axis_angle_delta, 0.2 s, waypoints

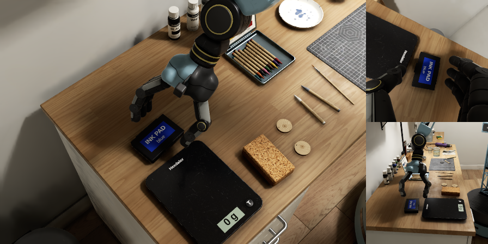R 988 42 81, 43 37 -82, 86 -46 24, 94, tips 0 -60 176, 30 58 178, 0 57 178, -30 57 178. Camera 910 557 895, 4 -54 -84, -100 -6 0

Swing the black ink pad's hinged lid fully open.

position: 0.2 0.1 -0.3; rotation: 0.00 0.01 -1.00 0.5; gripper: 9.0; thumb: 0.0 0.3 0.0; index: 0.0 -0.4 0.0; middle: 0.0 -0.4 0.0; ring: 0.0 -0.4 0.0
